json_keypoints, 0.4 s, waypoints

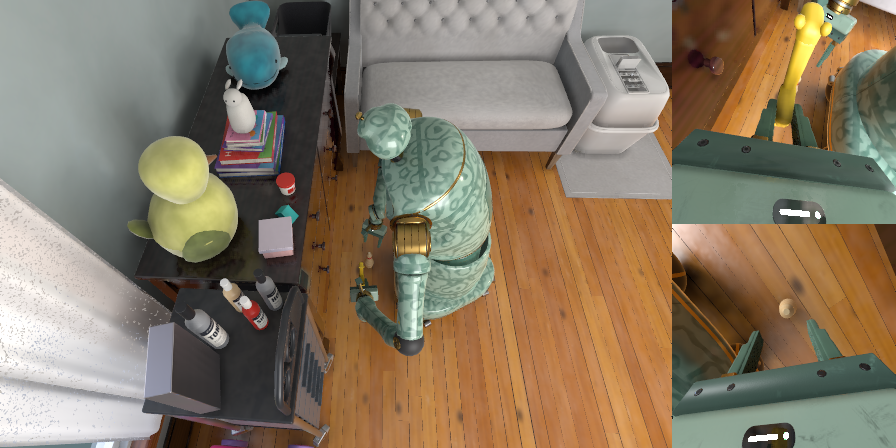R 307 -127 221, 9 22 -97, 92 -40 -1, 62. L 348 136 338, 11 -80 -60, -99 -12 -1, 21. Camera 318 780 1833, 9 -53 -84, -100 -7 -6
{"right": {"points": [296.9, -153.1, 337.3, 269.4, -110.2, 221.1, 345.0, -142.9, 220.3]}, "left": {"points": [335.5, 231.6, 410.0, 327.6, 133.6, 338.2, 368.6, 138.6, 338.8]}}

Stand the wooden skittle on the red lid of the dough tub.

{"right": {"points": [299.2, -142.4, 293.3, 275.3, -98.1, 176.8, 348.2, -136.6, 176.5]}, "left": {"points": [335.2, 255.3, 459.3, 343.1, 160.8, 385.1, 362.8, 164.3, 385.4]}}
